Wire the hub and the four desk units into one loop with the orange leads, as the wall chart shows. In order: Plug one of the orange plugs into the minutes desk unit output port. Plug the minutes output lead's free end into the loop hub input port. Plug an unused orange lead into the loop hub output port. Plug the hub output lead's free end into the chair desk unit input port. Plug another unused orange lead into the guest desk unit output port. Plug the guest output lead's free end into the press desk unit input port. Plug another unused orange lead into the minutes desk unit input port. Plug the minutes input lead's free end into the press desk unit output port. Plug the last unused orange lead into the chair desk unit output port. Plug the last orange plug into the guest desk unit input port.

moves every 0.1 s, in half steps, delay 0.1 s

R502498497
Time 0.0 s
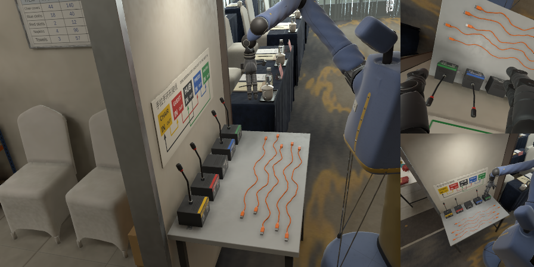C527 R547678721499600500496500400152t500408677i515590678m485590678e631576792

B500504498
B500515494
B501528489
B501540484
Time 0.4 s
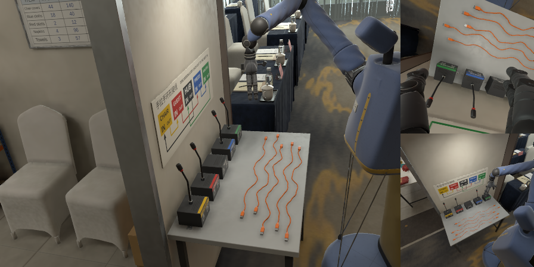C527 R548678719500600499495499400152t500408677i515590678m485590678e632576789

B501550480
B502557478
B502559477
B502558477
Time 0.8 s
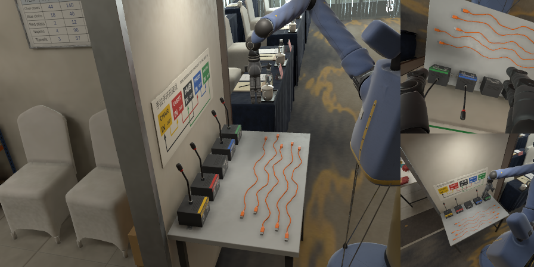C527 R551677704499600500489500401152t500408677i515590678m485590678e638575772

B502552479
B501544482
B501532488
B500518493
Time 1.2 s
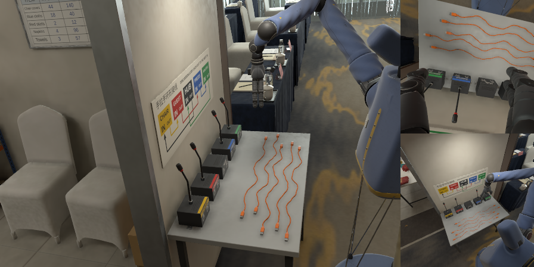C527 R553678692500600500483500402152t500408677i515590678m485590678e646576754

hold
hold
hold
R501494491
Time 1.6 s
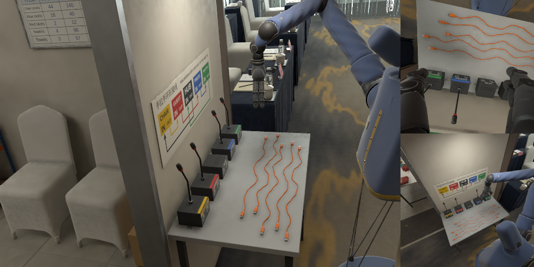C527 R554678692499600500482500402152t500408677i515590678m485590678e647576750

hold
hold
hold
hold
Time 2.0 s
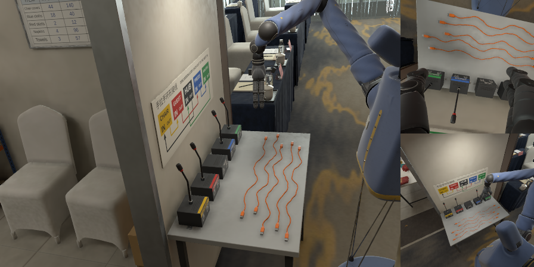C527 R554677691499600500482500402152t500408677i515590678m485590678e647576749

R502496497
R501488496e498494503
R502476497e498484503
R502466497e499474504
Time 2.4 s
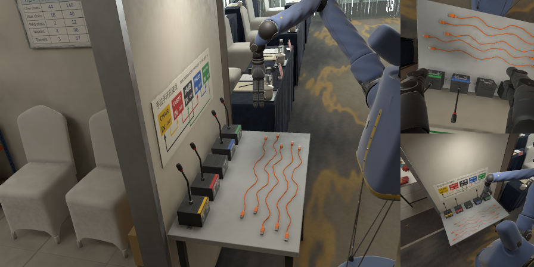C527 R554676691499600500482500402152t500408677i515590678m485590678e647575750

R502458497e500466503
R502450497e502460501
R502448497e502460501
R502454497e500464503
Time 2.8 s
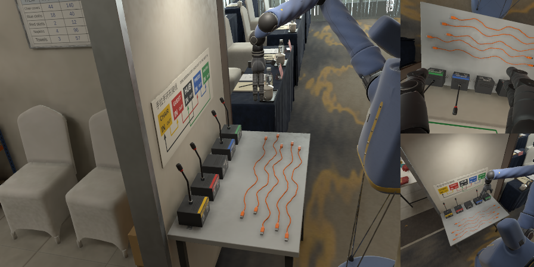C527 R554666691499600500482500402152t500408677i515590678m485590678e647567749

R502458497e498466503
R501458498e498464503
R501456498e499462504
R502456497e499462504
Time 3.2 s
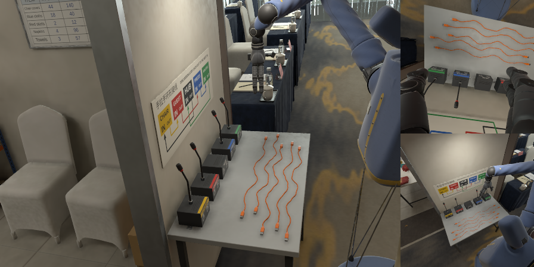C527 R554657692500600500482500402152t500408677i515590678m485590678e647558749

R503456495e499462504
R502454497e498462503
R502454497e498462503
R502454497e500462503
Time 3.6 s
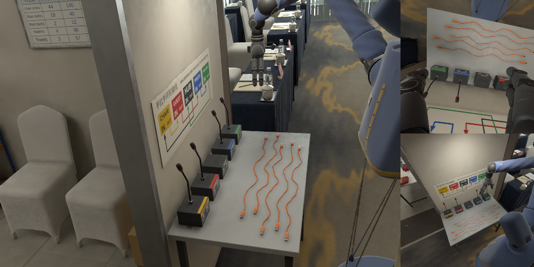C527 R554648691499600500482500402152t500408677i515590678m485590678e647548749

R502458497e499464504
R502458497e498464503
R502456497e498464503
R502456497e499464504
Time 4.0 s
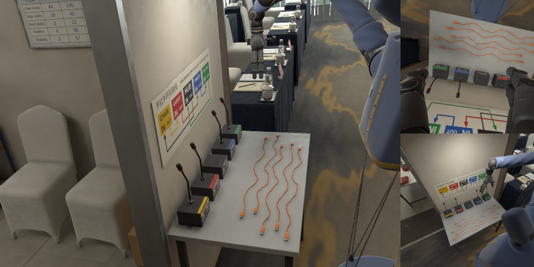C527 R554639691500600500482500402152t500408677i515590678m485590678e647539749

R502456497e499464504
R502458497e499466504
R502464497e497468505
R502476497e495476507
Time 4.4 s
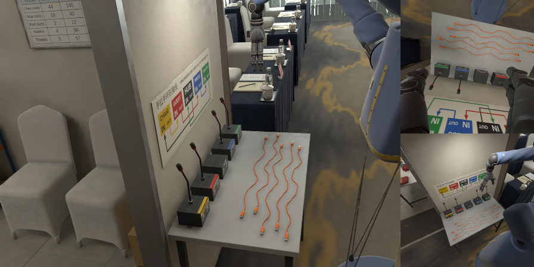C527 R554630691499600500482500402152t500408677i515590678m485590678e648530749

R502486497e495490507
hold
hold
hold
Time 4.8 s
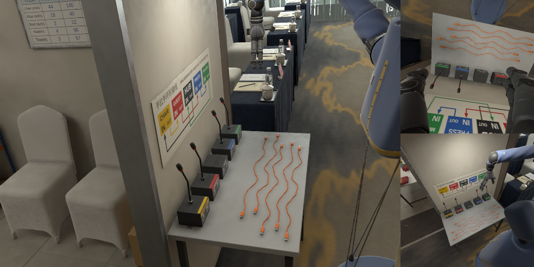C527 R554628691500600500482500402152t500408677i515590678m485590678e647526750

hold
hold
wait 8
R509500519499506502500t500505500i500495500m500495500e521498508
R517502542499514502500t500512500i500488500m500488500e546496515
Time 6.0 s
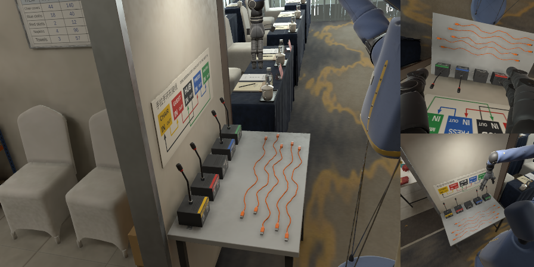C527 R554628692499600500481500402152t500408677i515590678m485590678e647526750

R525502562498520503500t500511500i500489500m500489500e559510532
R529506577498524506500t500510499i500490499m500490499e570510532
R530508582498526506500t500507499i500490499m500490499e572516536
R528506581498528506500t500506500i500489500m500489500e570518532
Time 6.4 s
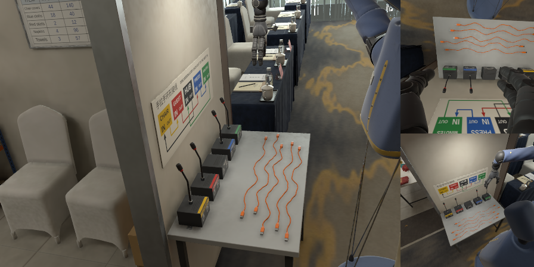C527 R560629708496600498465497406130t500423677i515575678m485575678e660526754

R528506581501528506500t500506500i500488500m500488500e566514527
R529506580501526506500t500507500i500488500m500488500e568508519
R529506580501526506500t500508500i500488500m500488500e566510517
R529506580501528506500t500508500i500488500m500488500e559528527
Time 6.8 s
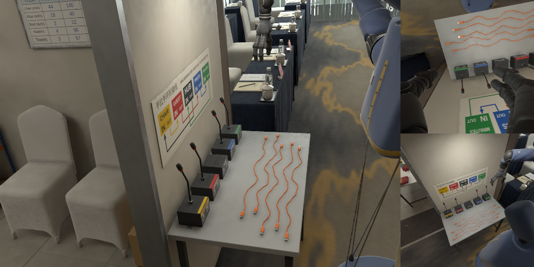C527 R566632726491600498447493415107t500431677i515560678m485560678e676529760

R530512582501528506500t500508500i500488500m500488500e557524523
R531520581499528504500t500509500i500488495m500488495e556518515
R532524576500528503500t500509500i500488489m500488489
R534532570499528502500t500510500i500487483m500487483
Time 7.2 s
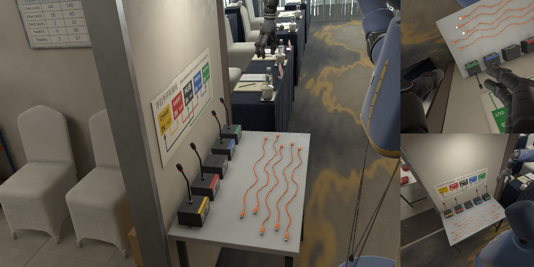C527 R573636745487599498430490429081t500441677i515545675m485545675e690533764

R533542568498528503500t500510499i500489487m500489487e542560537
R534550563496528502500t500512492i500489493m500489493e542536520
R534554556494528501500t500512487i500491498m500491498e537532517
R534558549494526501500t500512484i500495500m500495500
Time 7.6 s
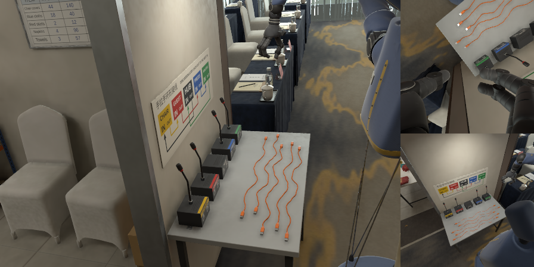C527 R581646761485599497417486446051t500456672i515530660m485530660e701543770

R533566543494524501500t500511489i500496500m500496500
R534572539493524500500t500508495
R530576531493524500500t500506499
R526580526493524500500t500505500
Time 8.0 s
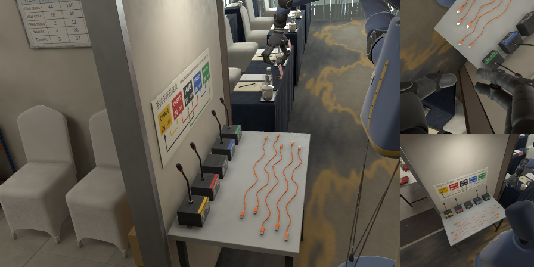C527 R588662770484598494408483464033t500469659i515525660m485525660e709558777

R523582516493522500500t500498500i500498499m500498499
R519582508493520500500t500503500i500501500m500501500e510554517
R513584499494520498500i500501500m500501500
R506584492494518498500e495570521
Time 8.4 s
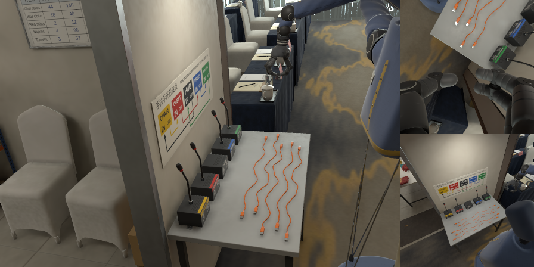C527 R592682774483598490404481481030t500472659i515524660m485524660e714572781

R502586484492516497500e491580523
R496584478493514495500
R494582471495512497500
R488580465495510497500
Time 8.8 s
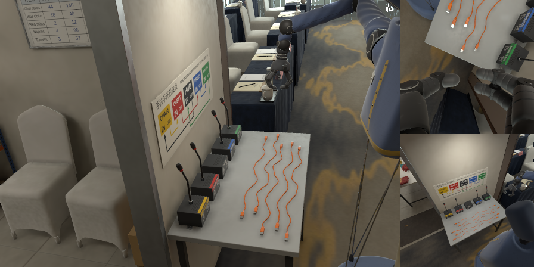C527 R592702771484598486402483494028t500474659i515525660m485525660e711588786

R486576461496508495500
R483574461498508496500
R481568465501508496500
R479560468503506495500
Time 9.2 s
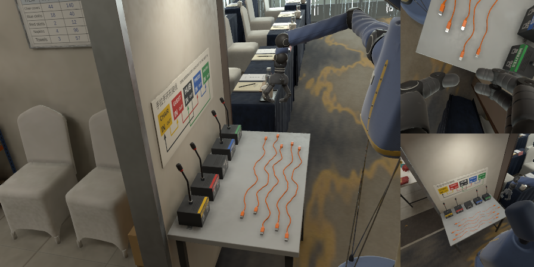C527 R588719763486598484401486501028t500474659i515525660m485525660e706611790

R480554469505504496500
R481548472506502495500
R480542473508502496500e453586487
R477540474508502496500e453550491
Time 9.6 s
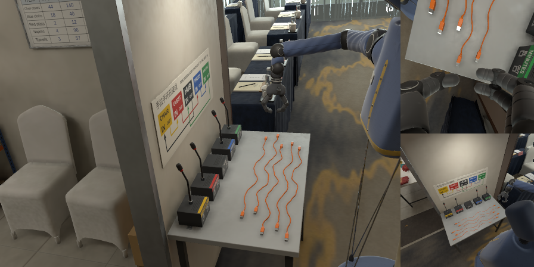C527 R583732757490598486401490504028t500474659i515525660m485525660e698640789

R477534477510502497500e455522495
R481528479511502495500e455510498
R482526480510502497500e453506496
R482528480508502496500e458504497
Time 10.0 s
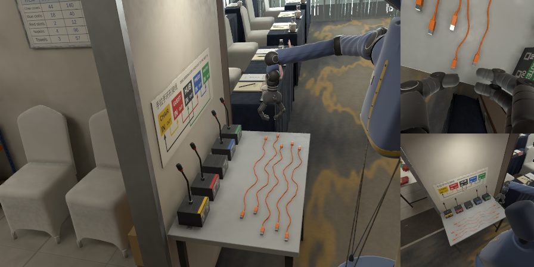C527 R578740753493600493400494505028t500474659i515525660m485525660e688647787

R481528479508502496500e456504496
R479524481510500497500e450502494
R481526479511500495500e447500495
R481524479511500495500e446498494
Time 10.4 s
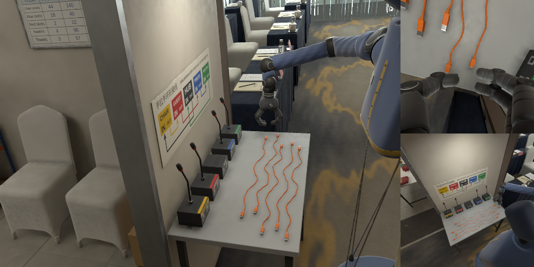C527 R573747749497600499400497505028t500474659i515525660m485525660e677648787

R479522481511500498500e447494492
R479522481511502498500e448496490
R485516487510502497500e459498493
hold
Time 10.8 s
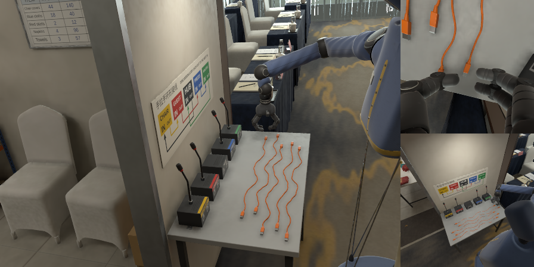C527 R569753746500600507400499506028t500474659i515525660m485525660e665647785

hold
hold
hold
hold
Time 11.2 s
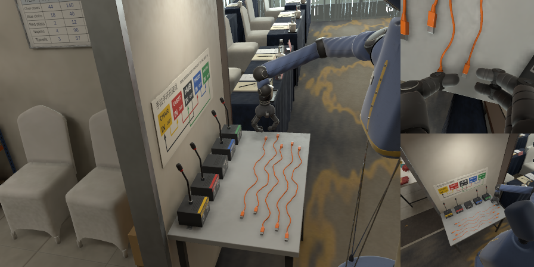C527 R568753746500600508400500506028t500474659i515525660m485525660e662647785

hold
R502496494
R502494494
R501494496
hold
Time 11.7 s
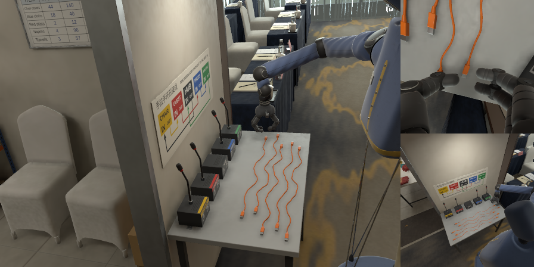C527 R568753745500600508400500506028t500474659i515525660m485525660e662647785

hold
R501512496500502500500e497494500
R502530494500506500500e492486501
R502540494500508500500e490490500
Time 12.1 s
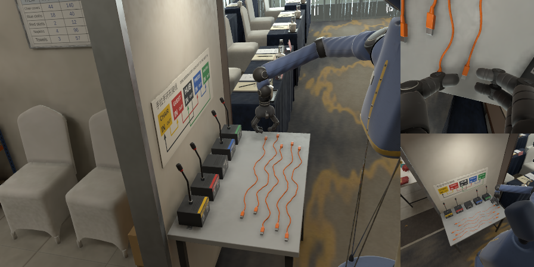C527 R568756745500600508400500507028t500474659i515525660m485525660e661647785

R502542494500506500500e491498499
R502536497500504500500e494504498
R502528497
R504522498
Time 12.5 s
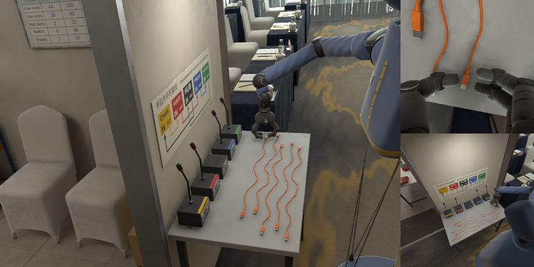C527 R568765744501600508401500511028t500474659i515525660m485525660e658646784

R502514497
hold
R501498498
Rt500504500i500496500m500496500
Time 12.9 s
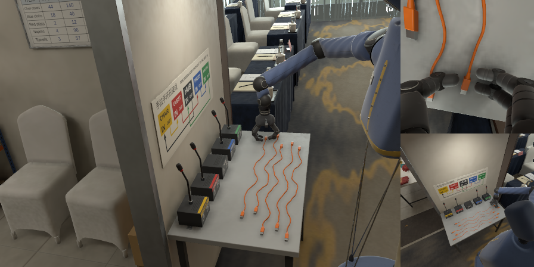C527 R568768744501600508401500511028t500474659i515525660m485525660e658648784

Ri500495500m500495500
Rt500504500
Rt500503500i500495500m500495500
Rt500503500i500495500m500495500
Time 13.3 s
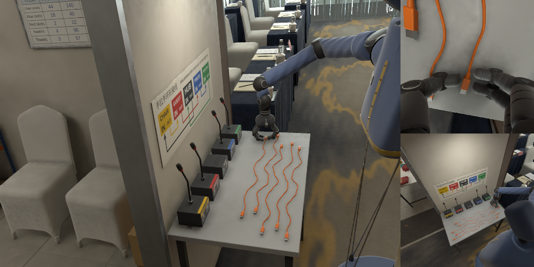C527 R568768744501600508401500511020t500478659i515520660m485520660e658648784

Rt500503500i500495500m500495500
Rt500503500i500495500m500495500
Rt500504500i500495500m500495500
Rt500504500i500495500m500495500
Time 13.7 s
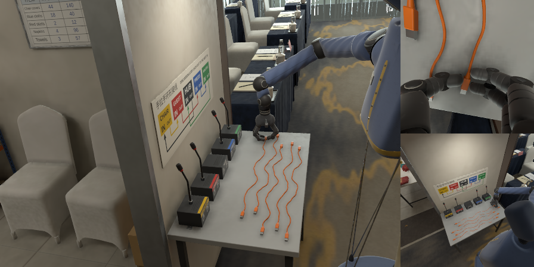C527 R568768744501600508401500511010t500482659i515514660m485514660e658648784

Rt500500499i500495500m500499500
Rt500503498i500497499m500497499
hold
Rt500504498
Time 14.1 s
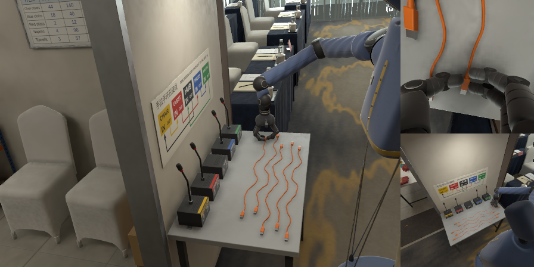C527 R568768744501600508401500511007t500482659i515511660m485513660e658648784

Rm500497499
Ri500498499
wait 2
R501482498
R498466499500496500500t500505498i500497498m500496498
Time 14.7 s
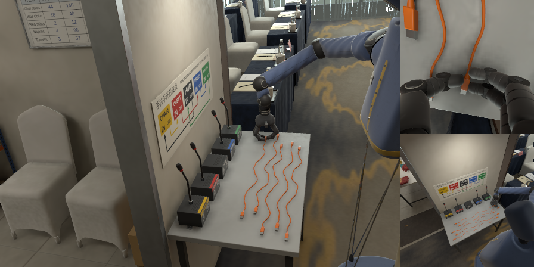C527 R568768744501600508401500511006t500483659i515512660m485512660e658648784

R493450503499486502500e498464506
R489442505499476502500t500506497i500496498m500495498e500460507
R488446504500468500500e498466506
R490462503498464499500t500507496i500495497m500494497e497468505
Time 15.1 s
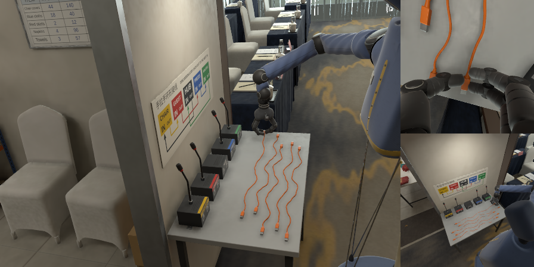C527 R566757745499600507400499498006t500483659i515512660m485512660e659641785

R492478504498464499500e498476503
R495490504498464499500
R496496502500464500500t500508496i500494497m500493497
R496498502499464502500
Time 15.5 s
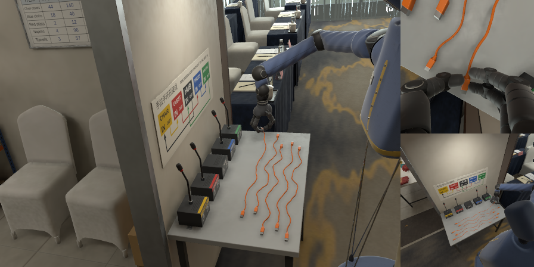C527 R564754747498600506405500470006t500483659i515512660m485512660e658636786

R496498502497464500500t500509495i500493496m500492496
R496496502500462500500
R496496502500462500500t500510494i500492495m500491495
R497498500500464500500
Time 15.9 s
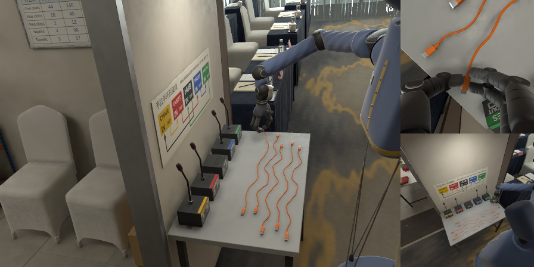C527 R563754748497600504417500444006t500484659i515512660m485512661e659636786

R497498500500464500500t500511494i500491495m500490495
R496498502498464499500
R496496502498464499500t500512493i500490495m500489494e502496501
R496496502500462500500
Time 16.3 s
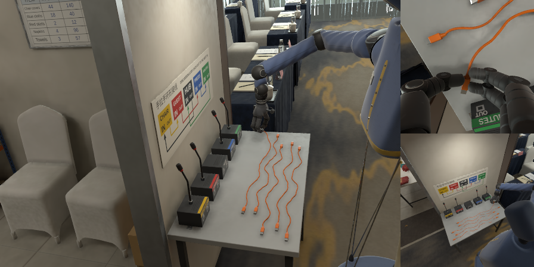C527 R562754749497600502436500423006t500484659i515511660m485512661e659636786

R496498502500464500500t500513492
R496498502498464499500t500514492i500489494m500488494
R496498502500462500500
R495502504500464500500
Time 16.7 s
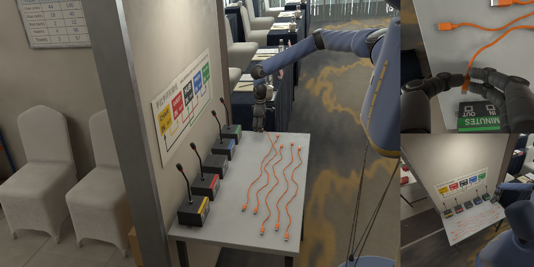C527 R561754750497600501461499408005t500484659i515511661m485513661e659635786

R483516507500470500500t500515491i500488493m500486493e477502494
R466530510500476500500
R458532512500482500500t500516490i500487492m500485492
R459524513500490500500
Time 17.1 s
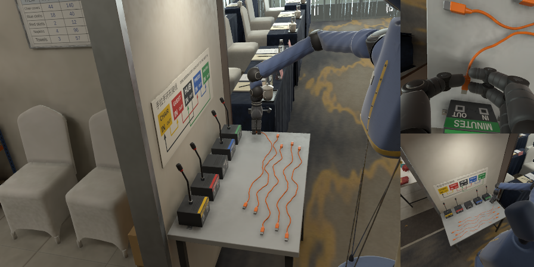C527 R555759752497600500482499402005t500484659i515511661m485512661e655636785

R466510510
R472500505t500517489i500486491m500484491
R486496502502500501500
hold
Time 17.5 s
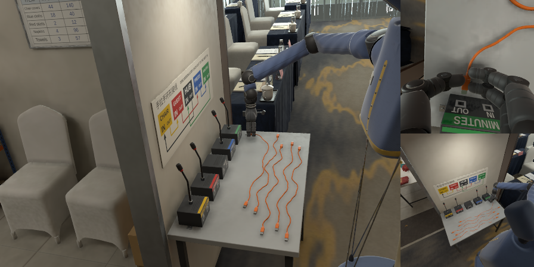C527 R548762755497600499485499401005t500484659i515511661m485512661e648638783

Rt500518488i500485491m500483490
hold
R500496497
R493496500500502503500
R484496501
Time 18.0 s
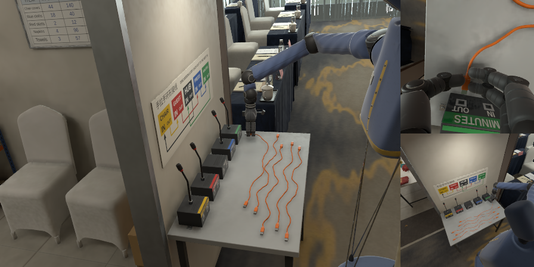C527 R548762755497600500485499401005t500484659i515511661m485512661e647638783

R482496502500504503500
R480494501
R483496503502502501500
R486496502
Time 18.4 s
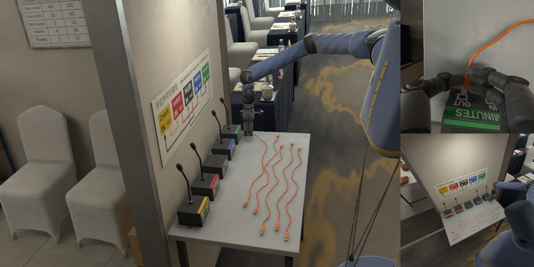C527 R544762756496600500483499401005t500484659i515511661m485513661e645639782

R489496502
R492496501
R493496500
hold
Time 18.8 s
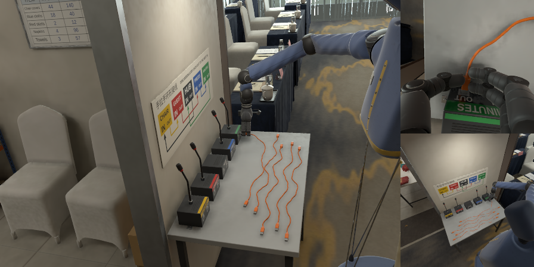C527 R541762757496600500482500402005t500484659i515511661m485513661e643639781

R497496498
R500496497
R500496497
R494496498
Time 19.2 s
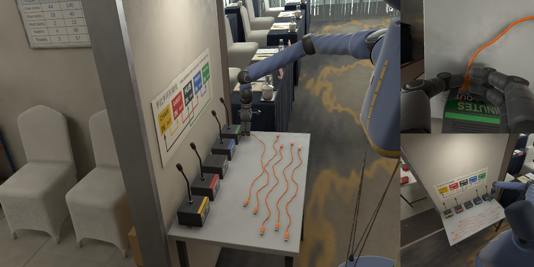C527 R541762757495600501482500402005t500484659i515511661m485513661e643639781

R487496501
R484496501
R482496502
R483496500
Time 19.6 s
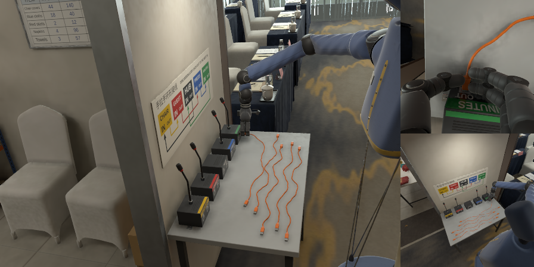C527 R540762757496600501482500402005t500484659i515511661m485513661e642640781

hold
R494494498
R497496498
R501496496
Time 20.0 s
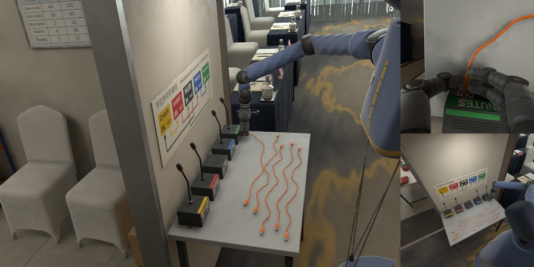C527 R539762758495600501482500402005t500484659i515511661m485513661e641640780

R503496495
hold
hold
Rt500517489i500486491m500485491
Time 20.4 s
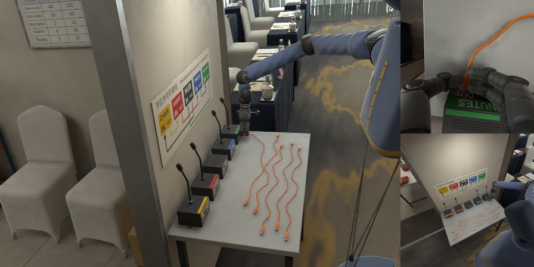C527 R539762757495600501482500402005t500484659i515511661m485513661e642640781

Rt500510494i500494495m500493495
Rt500500498i500503498m500502498
Rt500497499i500507499m500505499
Rt500496499i500507499
Rt500497500i500505500m500504500
